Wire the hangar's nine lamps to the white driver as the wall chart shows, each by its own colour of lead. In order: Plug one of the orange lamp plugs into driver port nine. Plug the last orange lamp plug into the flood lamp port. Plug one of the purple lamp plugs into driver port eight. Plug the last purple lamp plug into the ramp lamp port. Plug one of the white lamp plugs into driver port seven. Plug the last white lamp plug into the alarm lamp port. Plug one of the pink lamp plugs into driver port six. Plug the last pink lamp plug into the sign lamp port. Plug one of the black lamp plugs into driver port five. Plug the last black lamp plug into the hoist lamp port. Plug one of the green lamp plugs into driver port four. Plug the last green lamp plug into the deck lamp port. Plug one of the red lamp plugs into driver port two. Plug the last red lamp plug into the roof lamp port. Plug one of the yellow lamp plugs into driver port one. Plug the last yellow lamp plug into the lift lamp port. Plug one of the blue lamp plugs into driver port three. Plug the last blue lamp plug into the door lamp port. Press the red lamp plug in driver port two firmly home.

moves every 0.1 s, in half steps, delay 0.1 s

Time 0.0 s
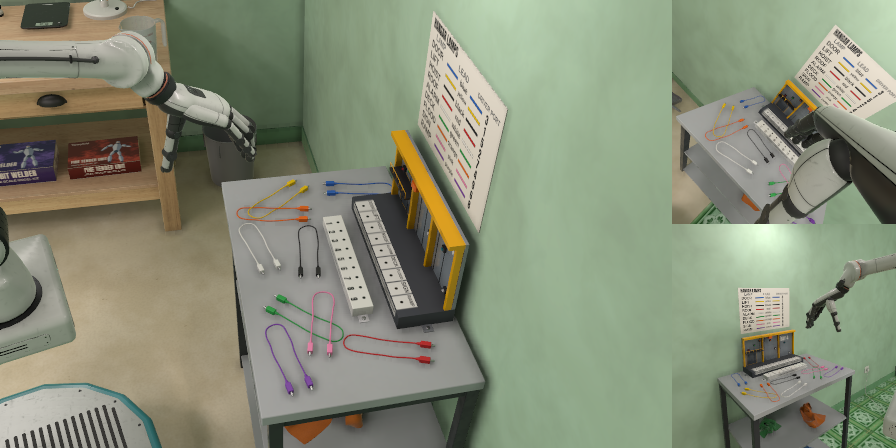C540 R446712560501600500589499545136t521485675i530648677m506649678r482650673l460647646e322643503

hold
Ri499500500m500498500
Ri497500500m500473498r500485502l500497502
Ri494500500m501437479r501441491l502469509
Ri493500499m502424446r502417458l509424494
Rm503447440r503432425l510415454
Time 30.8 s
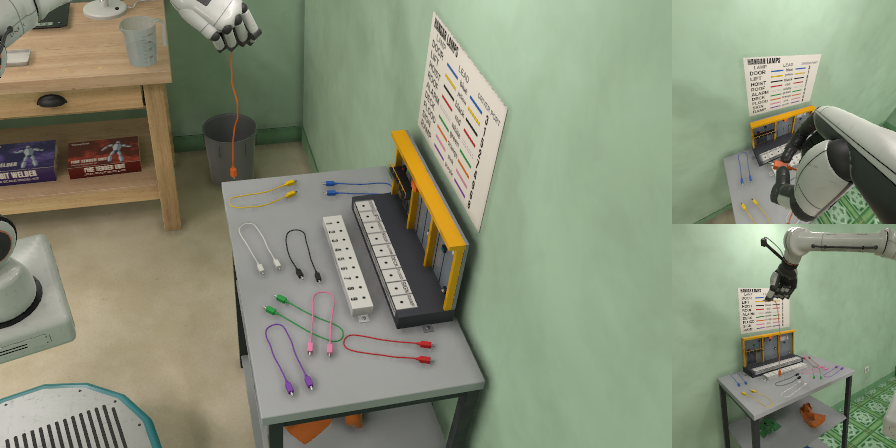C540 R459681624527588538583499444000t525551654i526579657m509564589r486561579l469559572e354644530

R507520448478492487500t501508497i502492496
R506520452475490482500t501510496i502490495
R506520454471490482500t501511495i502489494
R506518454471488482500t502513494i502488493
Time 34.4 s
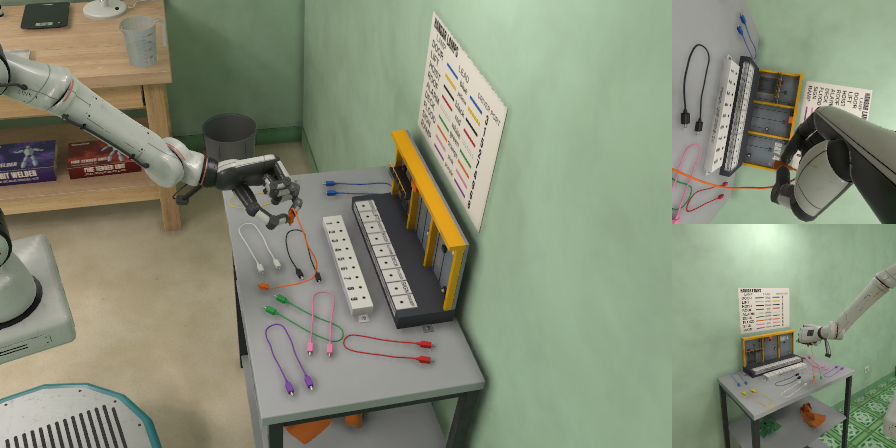C540 R496749550570549448564489576000t524551654i526579657m509564589r486561579l469559572e368646524

R587546476500510500500
R587546476502508498500
R585544475502508498500
R583546477501508496500
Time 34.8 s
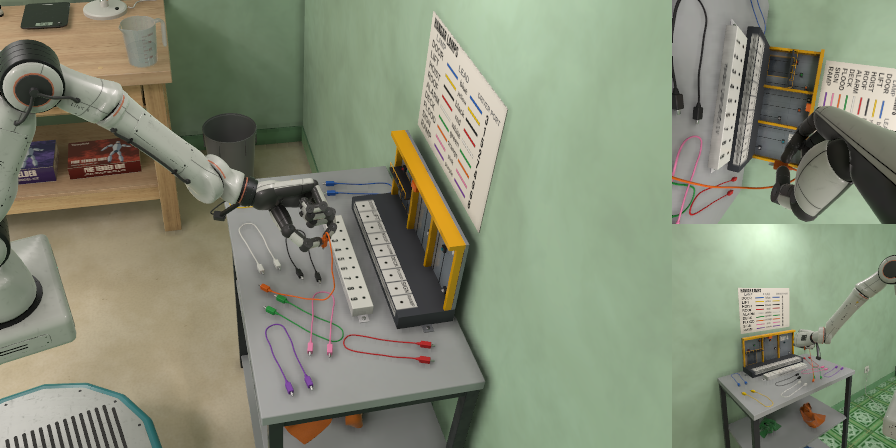C540 R513759545566549443569491572000t524551654i526579657m509564589r486561579l469559572e382653527

R576544479501506496500
R561544482502504498500
R546542487502504498500
R532542493
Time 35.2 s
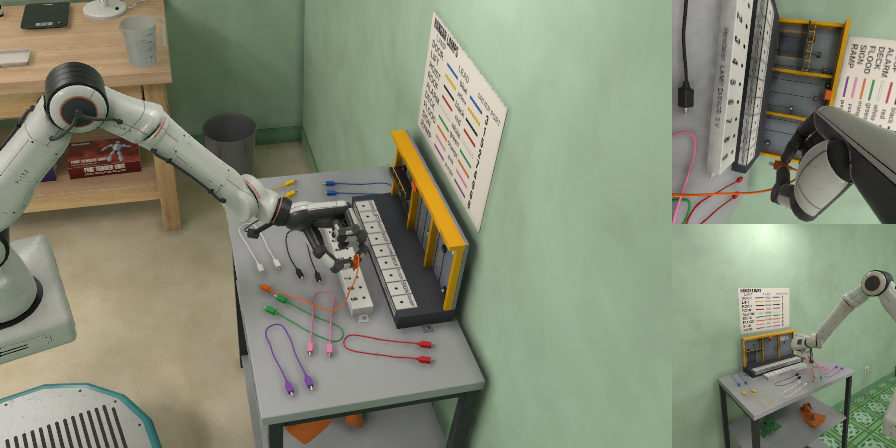C540 R531772539562550439574491567000t524551654i526579657m509564589r486561579l469559572e400666530

R520534494500500498500
R509518496
hold
Rt502513494i503487493
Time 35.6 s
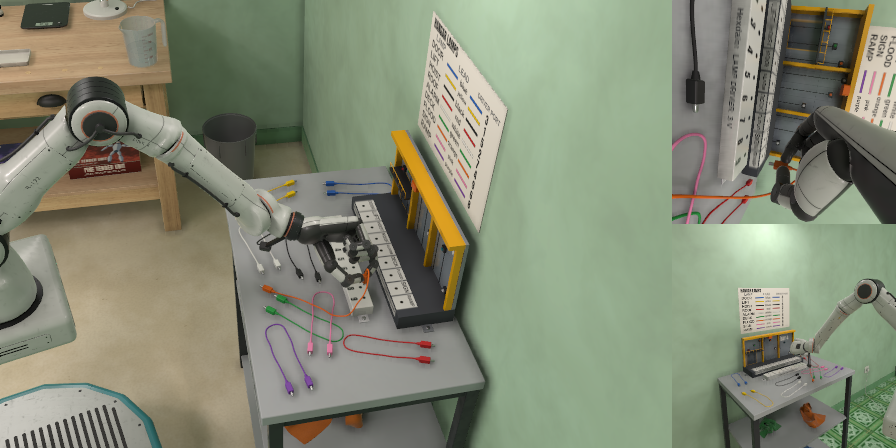C540 R535778538561549438574491566000t524551654i526579657m509564589r486561579l469559572e404670531

Rt501508497i502491496m500500499
Rt501506498i501493497
hold
R500498500i501493496
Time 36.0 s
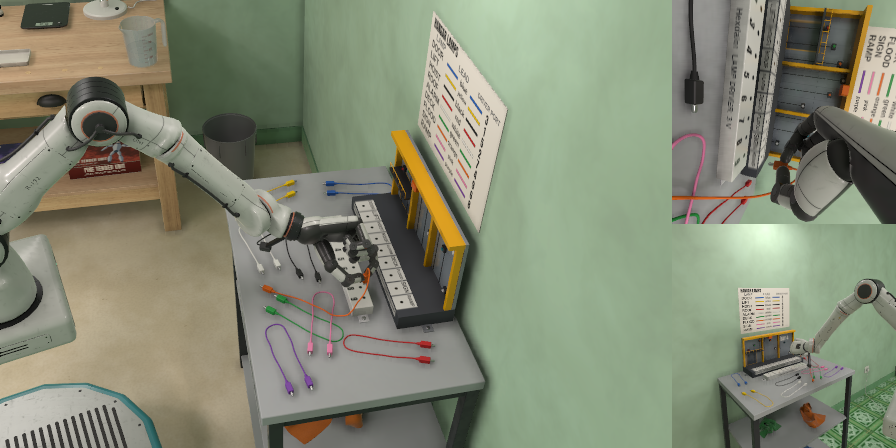C540 R535778538562549439574490567000t524551654i526579657m509564588r486561579l469559572e404670531

R500498502t501507497m500500501
hold
hold
hold
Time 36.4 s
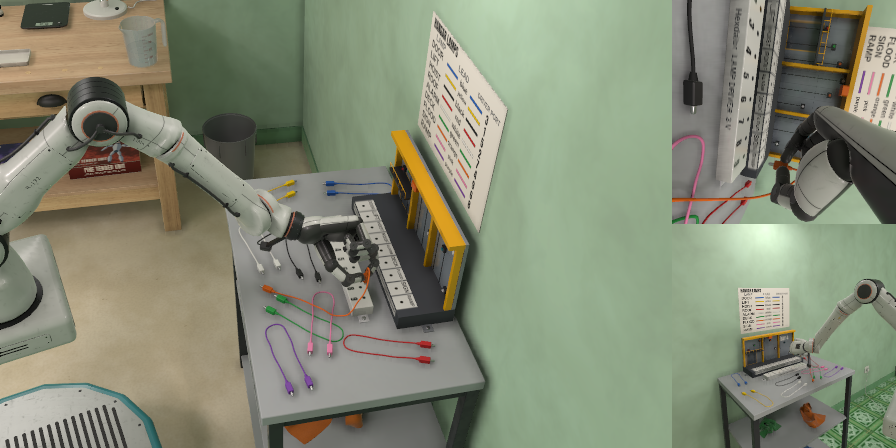C540 R535778539562549439574490567000t524551654i526579657m509564589r486561579l469559572e404670531

R496514499500500498500t501509496i502491495
R496532501499500496500
R498540502t501510495i502490494
R500534502499500496500
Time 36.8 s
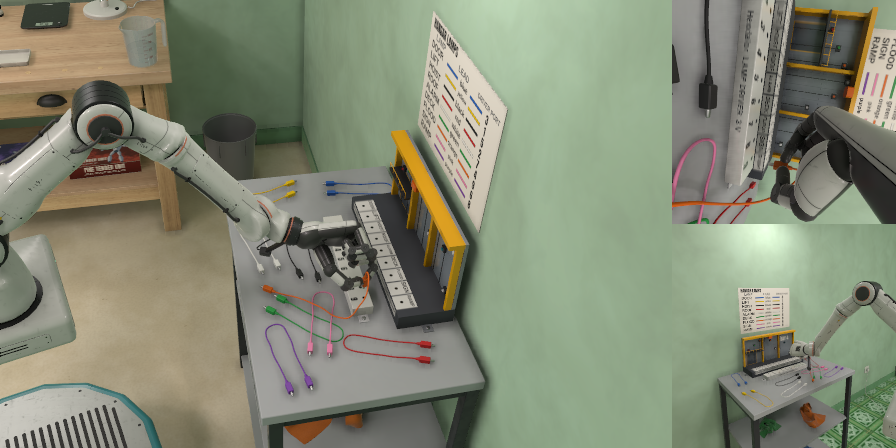C540 R535784539563548438574489567000t524551654i527579657m509564589r486561579l469559572e407674532

R498526500t501509496i501490495
R496520499i501491495
R498512500t501510496i501490495
R498512500t501509496i502491495
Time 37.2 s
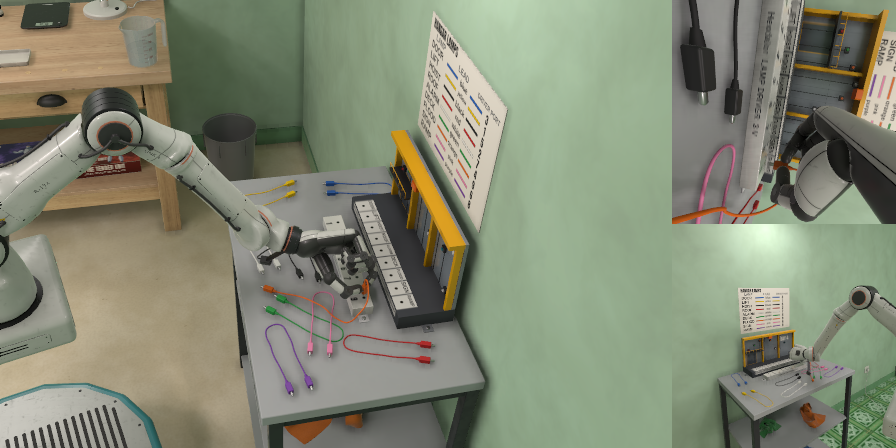C540 R535789539563547438574489567000t524551654i526579657m509564589r486561579l469559572e409677533

R498510498502500498500
R497508497
R497508497503500497500t502510496i502490495
R497508497t502512495i502488494
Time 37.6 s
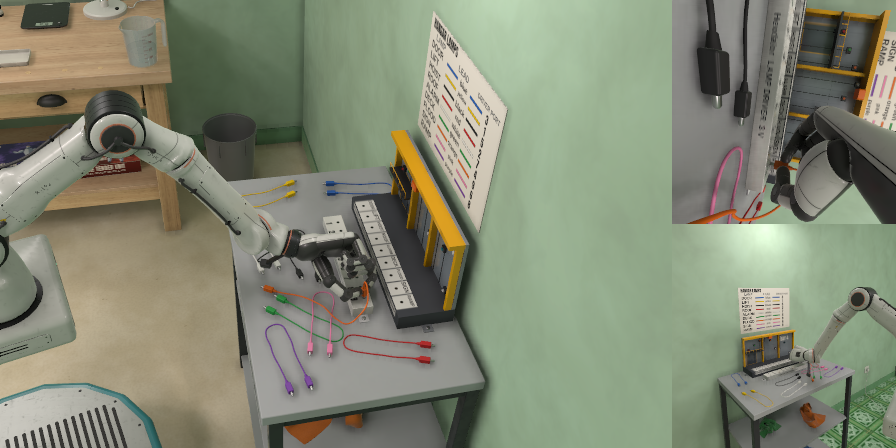C540 R535790539564547439573486567000t524551654i526579657m509564589r486561579l469559572e410679534

Rt502514493i502486492
R497506497t503516492i503484491
Rt503518491i504482489
R497506495502500500500t503520490i504480488
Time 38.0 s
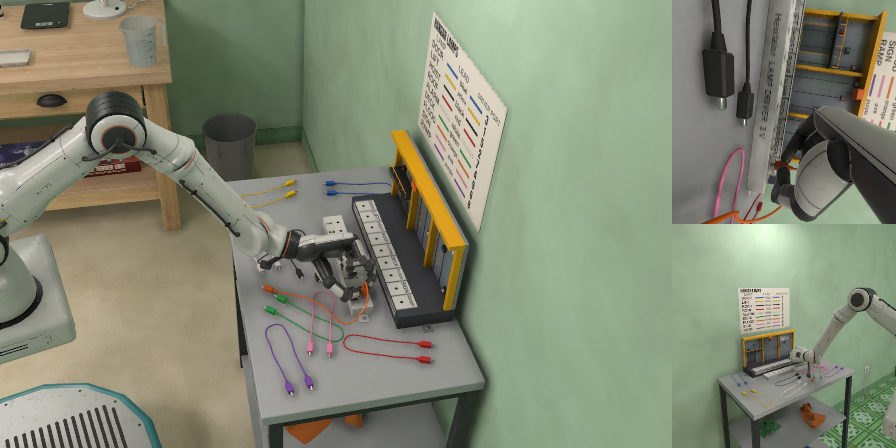C540 R535790539564546439573486567000t524552654i527579657m509564589r486561579l469559572e410679534

R497506495
Rt504520490
hold
hold
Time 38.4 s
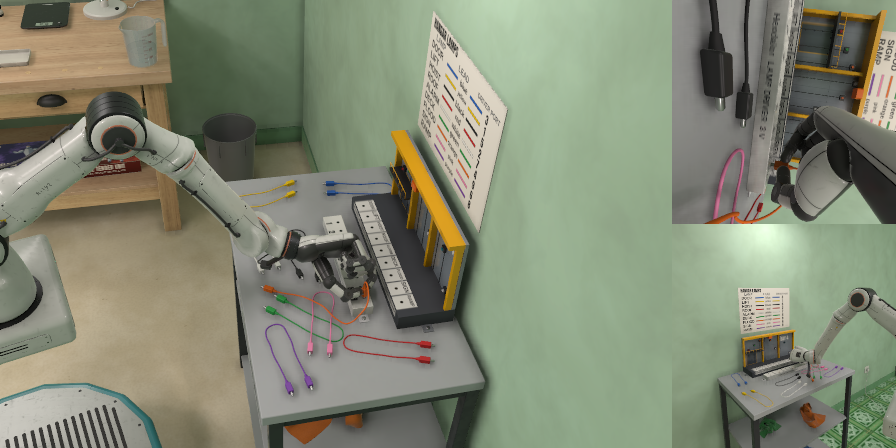C540 R535790539565547440573485567000t524552654i527579657m509564589r486561579l469559572e410679533

R497508495500500500500
R497510495
R495512495500500498500
R495514495502500498500
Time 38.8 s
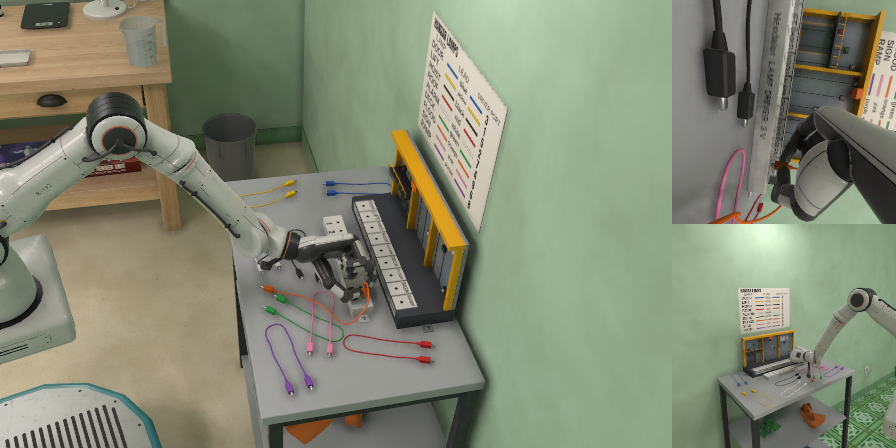C540 R535791539565547440573484567000t524552654i527579657m509564589r486561579l469559572e410679533

R495516493502500498500
R495518493502500498500
R495520493502502498500
R495520493502502498500
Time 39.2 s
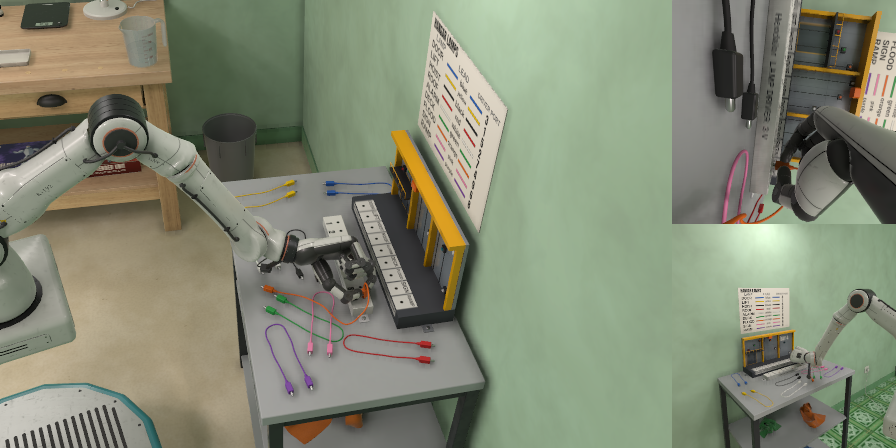C540 R535792539566546441572481566000t522552653i527579657m509564589r486561579l469559572e411681533

hold
hold
R497506495497500503500
R497502497494500507500
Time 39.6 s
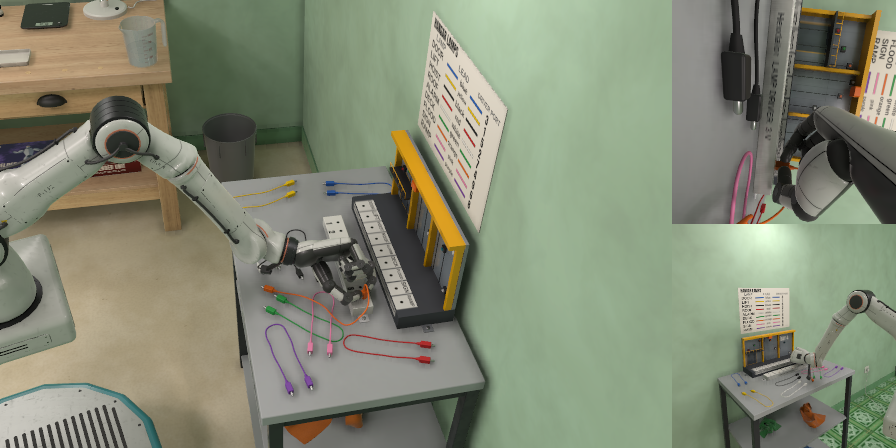C540 R535793539566546441573481566000t522552653i527579657m509564589r486561579l469559572e411681533

R498498498492500509500
R498494498492500509500
R498494498495500505500
hold
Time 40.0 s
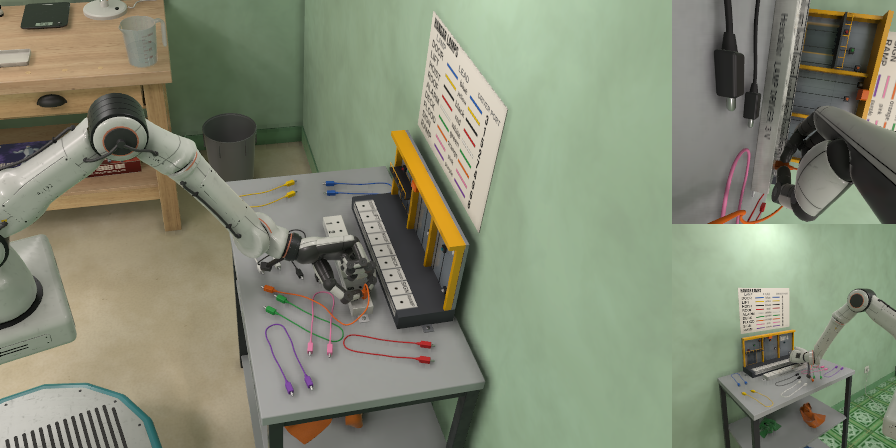C540 R535792539563547439573488567000t524552654i527579657m509564589r486561579l469559572e410680534

hold
Rt504515493i502484491
Rt501505498i500494497
Rt500499500i501500500
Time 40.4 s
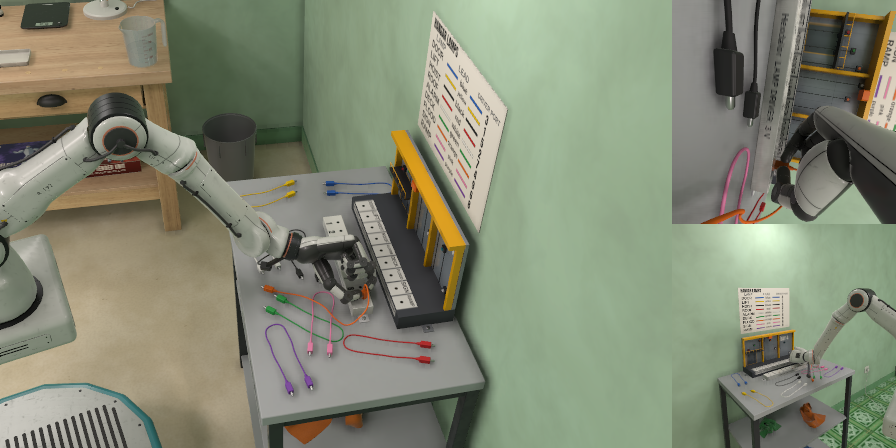C540 R535792539563547439573488567000t524552654i526579657m509564589r486561579l469559572e410680534

Ri501501500
Rt500498500i501502500
Rt500498500i500502500
Rt500494500i499507499m500499503r500499502l500499502
Rt500493500i498509499m500499508
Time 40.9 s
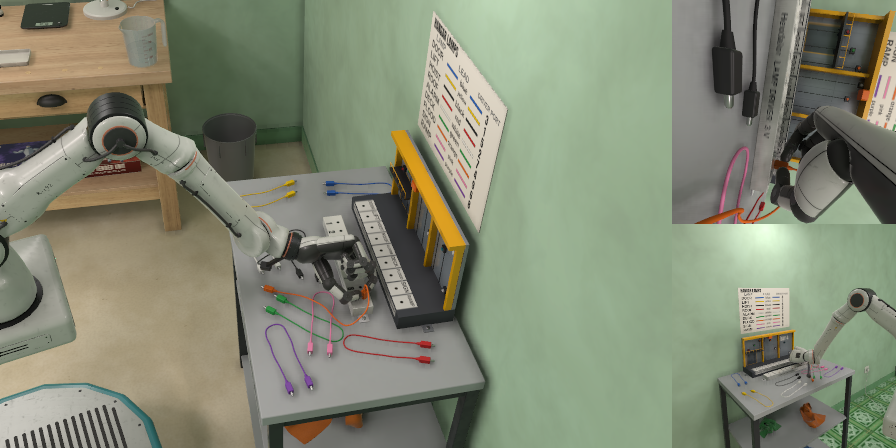C540 R535792539564547439573488567002t524549654i527582658m509564589r486561579l469559572e410679534

Rt500496500i498506499m500497510r500497508l501497507
Ri499502500m500499510r500498505l501498505
Rm500500508r500496506l502497505
Rm500500503r500499507l501499506
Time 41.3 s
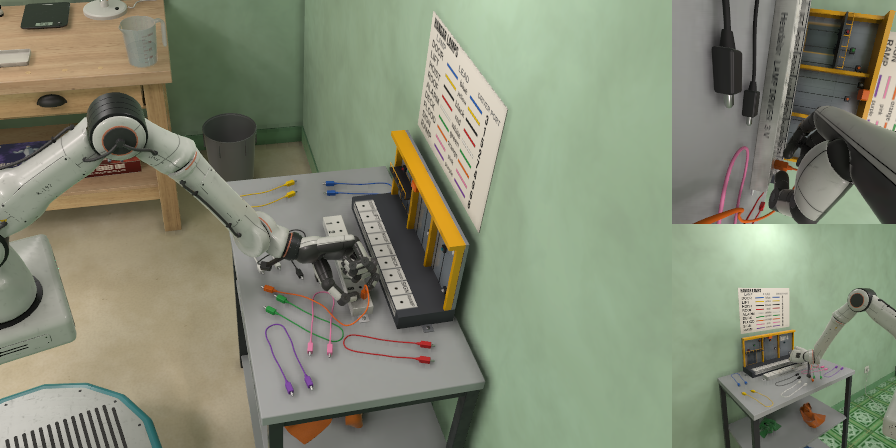C540 R535792539563547439573488567010t524544654i525590657m509561600r486558586l469556578e410679534

R495496503m500500503
R480484516500498500500r500501504
R462472533500494502500r500500502
R446466550500490502500l500500501
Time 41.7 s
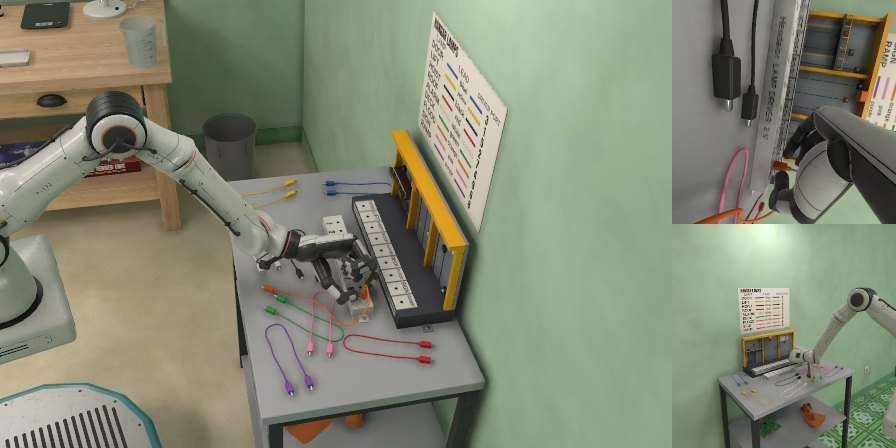C540 R532790541564547439573488568010t524544654i525590657m509561605r486557593l470555584e407676535

R439470555502488502500
R445480537510486500500
R456490513521484498500
R468500497529484500500
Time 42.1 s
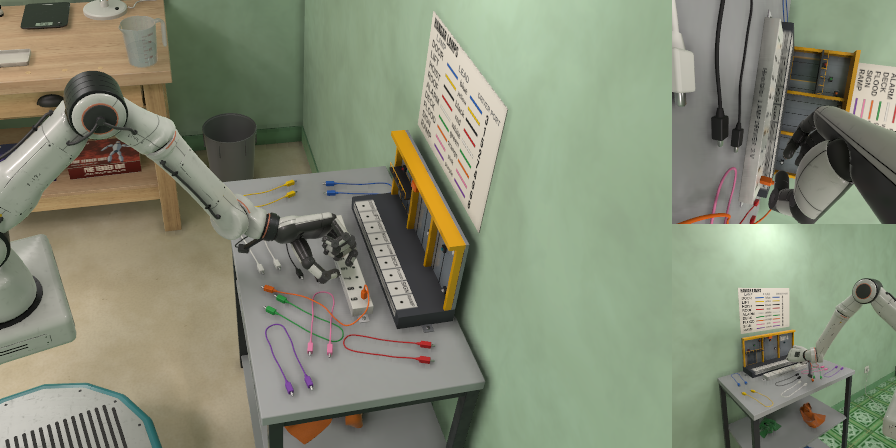C540 R521785552570550449565485574010t524544654i525590657m509561605r486557594l469555585e400668534

R473502490533484501500
R476502489534484503500
R478504489536486506500
R480504490535486509500
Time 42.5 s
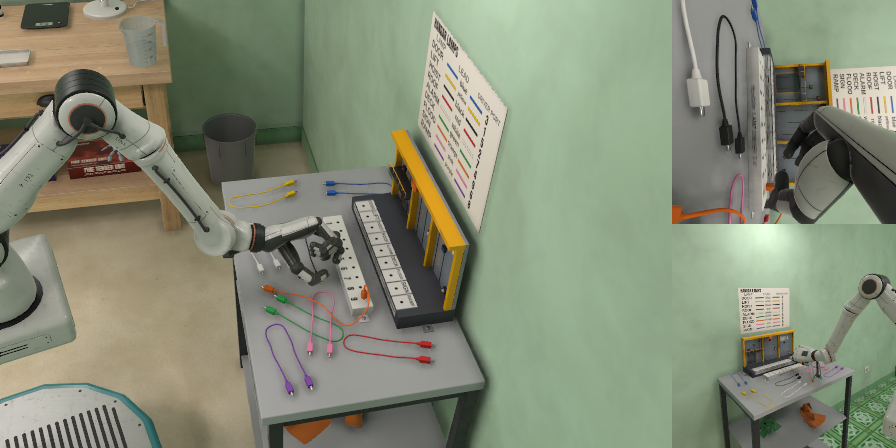C540 R515786552575560471556467576010t524544654i525590657m509561605r486557594l469555585e400665526

R480502490532486511500
R480502490534486511500
R479504492534486513500
R482504490532486515500
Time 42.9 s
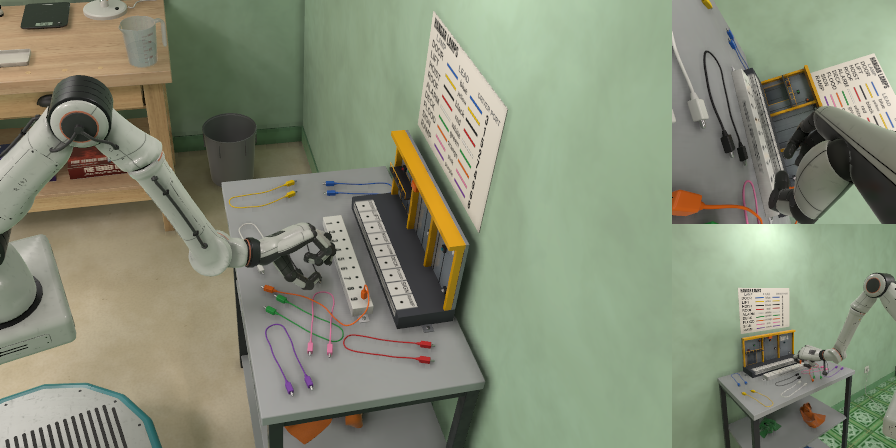C540 R510787551571570495552452571010t524544654i525590657m509561605r486557594l469555585e401665519

R482502490531484517500
R484502490531484517500
R484502490529484518500
R481502492526484522500
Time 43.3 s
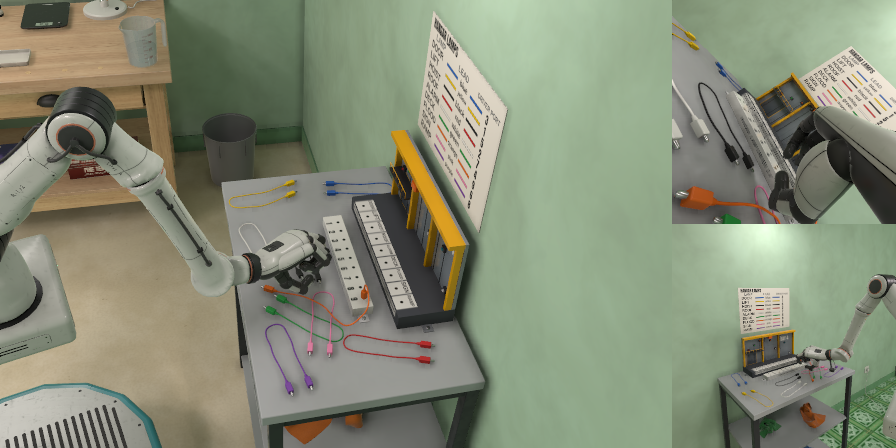C540 R506788551562576519550443565010t524544654i525590657m509561605r486557594l469555585e403666511

R481502492524484523500
R483502492524482523500
R483502492521480525500
R483502492517480526500
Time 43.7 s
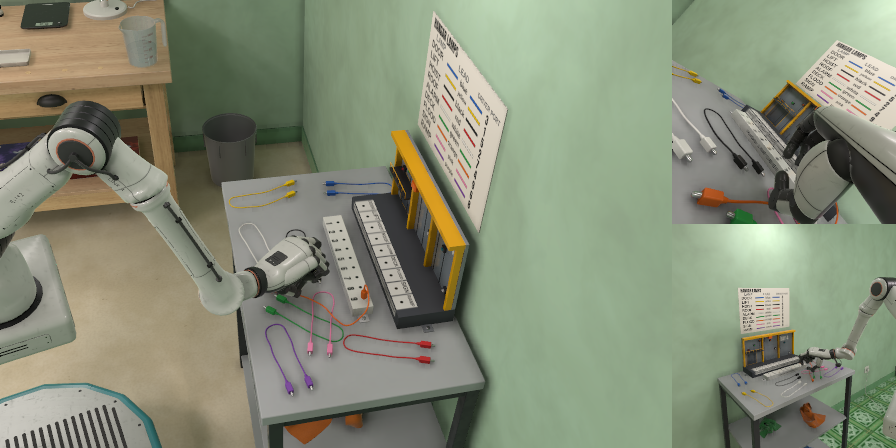C540 R501789551544580540552441561010t524544654i525590657m509561605r486557594l469555585e406670504

R483500494515480526500
R483500494511478527500
R483502494506476528500
R483502494502476529500
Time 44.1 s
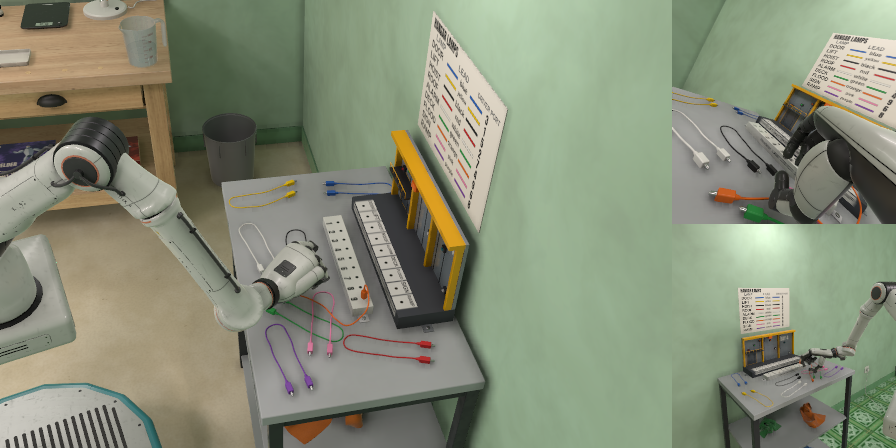C540 R497790550520582553553445565010t524544654i525590657m509561605r486557594l469555585e410674500

R483500494498478530500
R484500497492480529500
R484500497488480528500
R484500499486480528500
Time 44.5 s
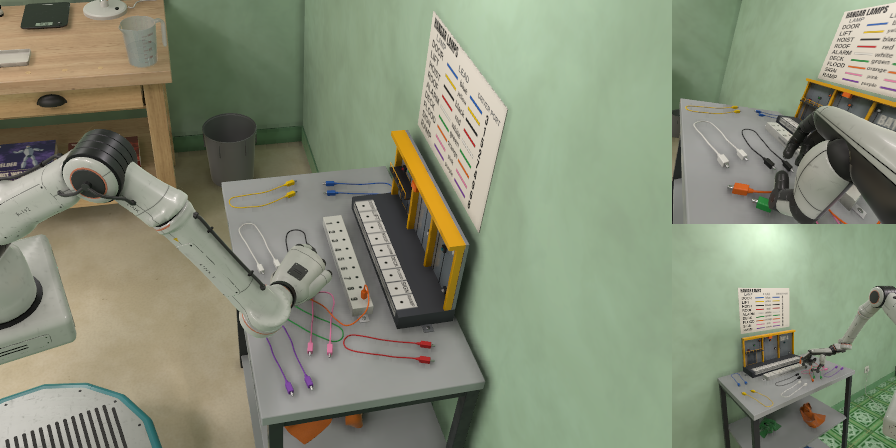C540 R492791549495585553553457573010t524544654i525590657m509561605r486557594l469555585e412677500

R484500499482482525500
R484500499479484522500
R486500499479488522500
R488498498480490518500
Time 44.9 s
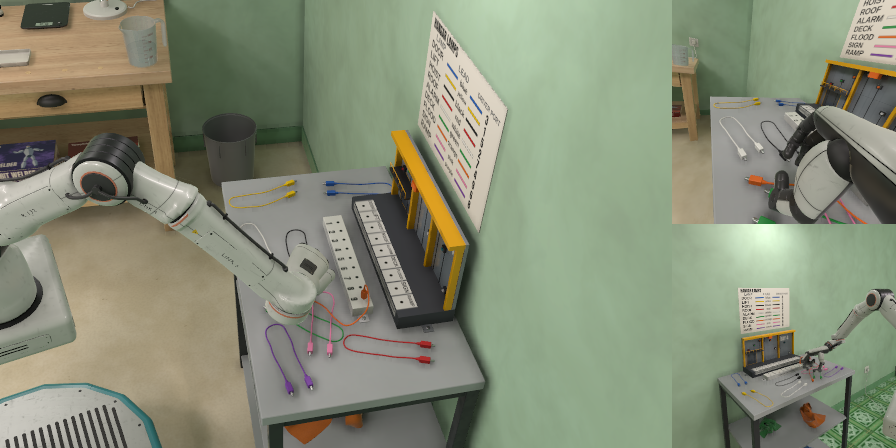C540 R487792548471587539548478585010t524544654i525590657m509561605r486557594l469555585e414680502

R490498500481492514500
R490498500483494511500
R492500500488494510500
R496500501493496505500
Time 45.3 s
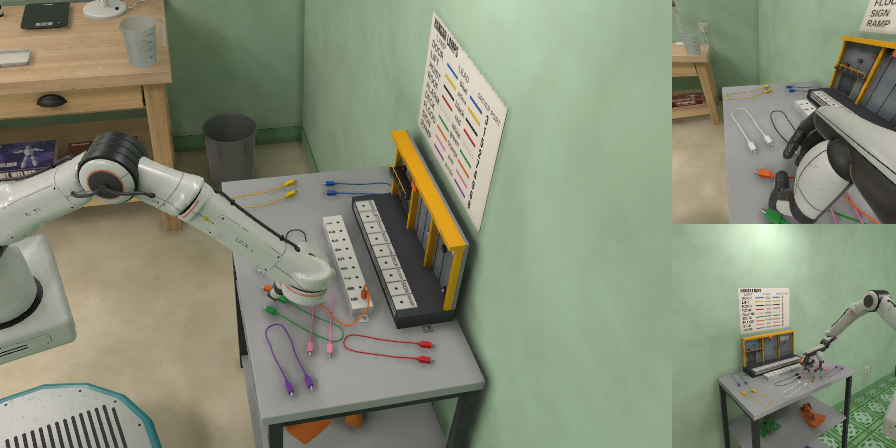C540 R485792547458588525545496589010t524544654i525590657m509561605r486557594l469555585e415682505

hold
R498496500
hold
R496500501500502500500
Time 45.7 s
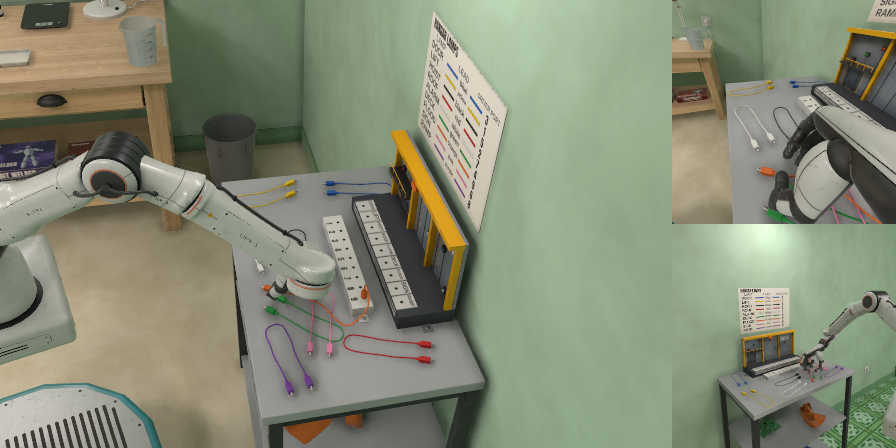C540 R484792547456587521543500590010t524544654i525590657m509561605r486557594l469555585e416682506

R482512508500504500500
R468522516500506500500
R468530516500506500500
R477534513498506498500
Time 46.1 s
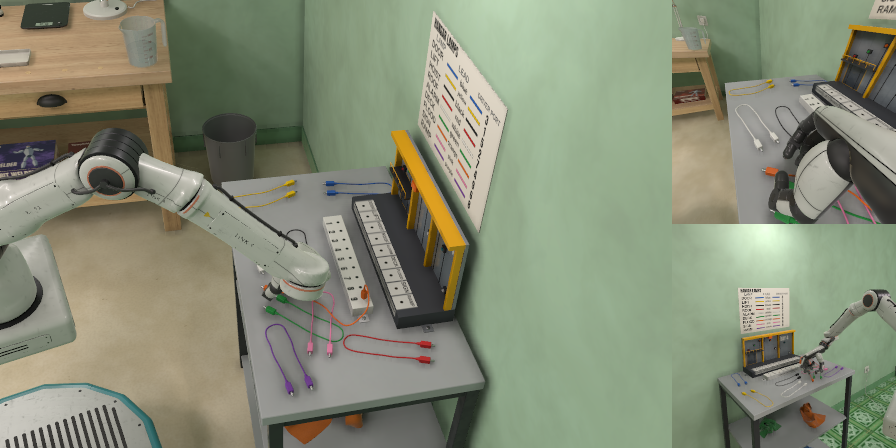C540 R480796549456587523546500589010t524544654i525590657m509561605r486557594l469555585e414680507

R486532509
R491526504
R496516501
R498508500
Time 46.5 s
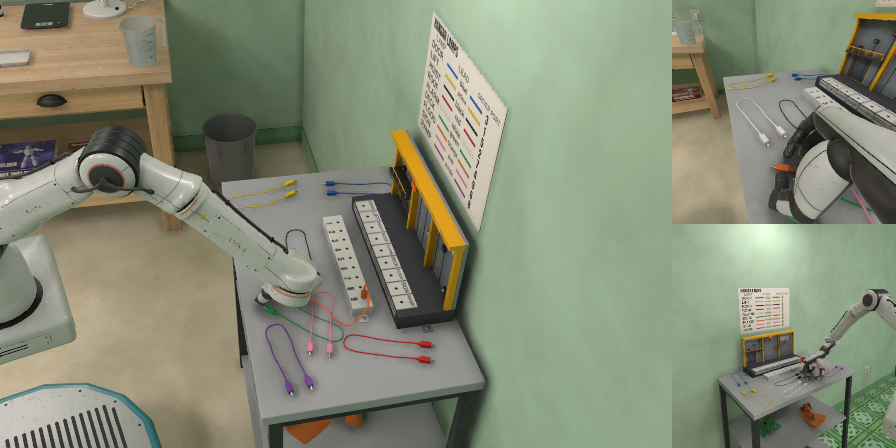C540 R477803551457587523548500588010t524544654i525590657m509561605r486557594l469555585e415681507

R498502500
R498502500
Rt501500501
hold
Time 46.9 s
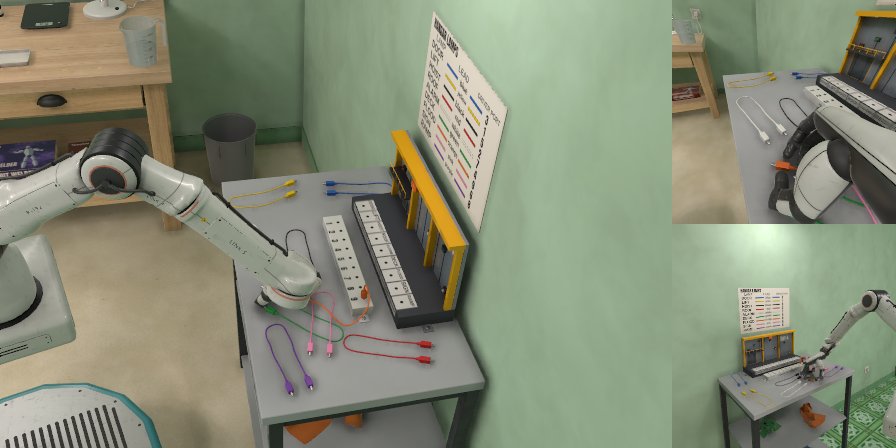C540 R478804551458588523548500588010t524544654i525590656m509561605r486557594l469555585e415681507

hold
R498500500500488500500t500502500i500497500
R498500502500478500500t499504500i500495500
R498502502500484502500t499504500
Rt499503500i500495500
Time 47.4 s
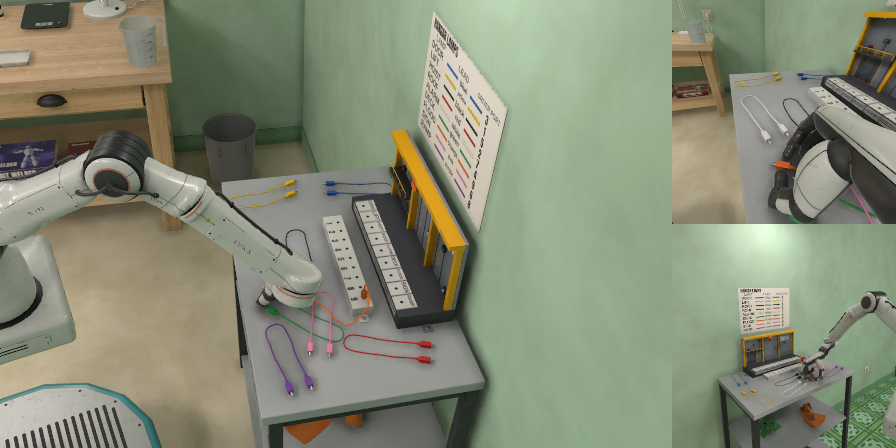C540 R478804551456588519539500592005t525547654i525586656m509561605r486557594l469555585e417684508

Rt499503500i500495500
hold
Rt500503500i501495500
Rt500503500i501495500
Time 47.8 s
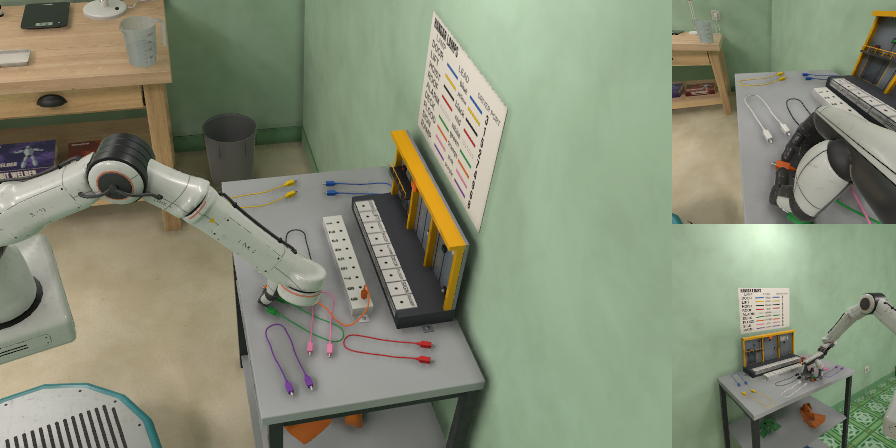C540 R478804551455588518539500592001t525549654i526582657m509561605r486557594l469555585e417685508

Rt500501499i501498499
Rt500507497i501493496m500501497r500501497l501501497
Rt501514494i502487493m500499495r500500496l501501496
Rt501515494i502486493m500500495r500500496
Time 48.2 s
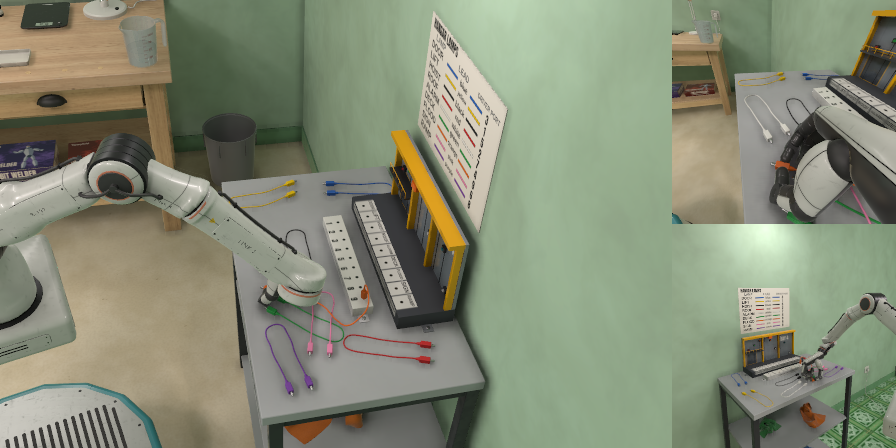C540 R478804551455587518539500592000t525550654i526579656m509562604r486557593l470555584e417685508

Rm500500495r500500496l501501496
R498496500502500498500m500500495r500500496
R500474500503500495500m500500496r500501496l501501497
R502454500506502491500t501513494i502488493m500500496r500501496l500501497
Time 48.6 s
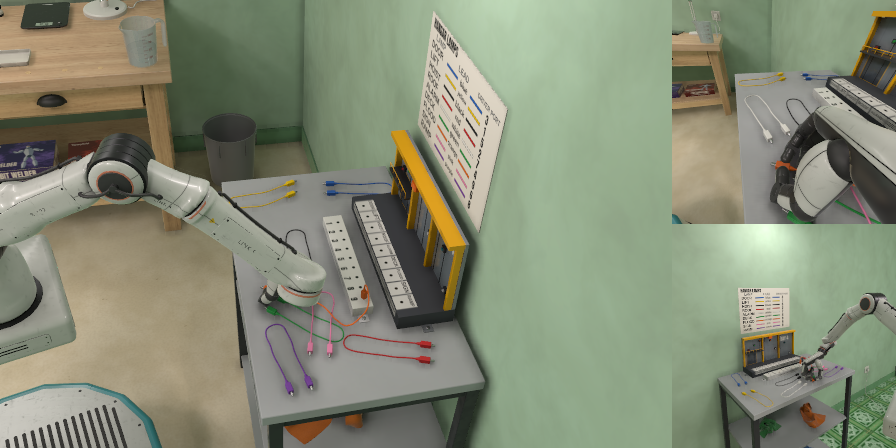C540 R478804551456588519539500592000t525551654i526579657m509562597r486557587l470557579e417685508

R510460500511506486500t501511495i502489494m500500496r500501496l500501497
R516480499518510481500t501509496i502491495m500500496r500501496l500501497
R522490501521512478500t501511495i502489494m500501496r499501496l500501497
R525490499521516476500t501512494i502488493r499501497
